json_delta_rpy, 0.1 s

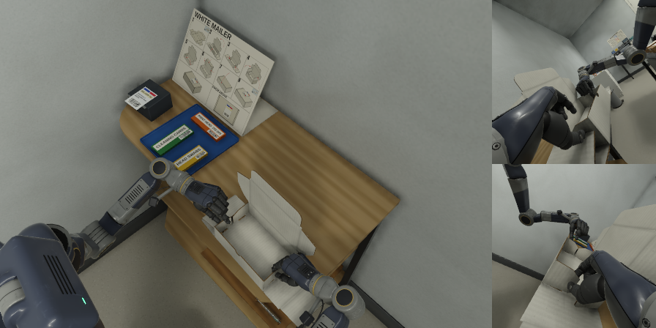R 515 -122 883, -14 48 -87, 9 88 47, 0, tips 16 44 122, 17 56 125, 6 45 63, -10 43 55, -22 42 51. L 500 99 921, 17 -67 -72, -17 70 -69, 22, tips 14 -20 125, 15 -71 126, 7 -44 74, -10 -40 66, -21 -39 59. Base. Camera 138 -393 2019, 41 43 -80, 73 -68 0

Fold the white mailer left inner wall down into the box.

{"left": {"position": {"x": -0.1, "y": -1.1, "z": -0.4}, "rotation": {"roll": 3.5, "pitch": 0.6, "yaw": -1.0}, "grip": 0.20, "thumb": {"thumb_x": -0.2, "thumb_y": -1.2, "thumb_z": -0.2}}}
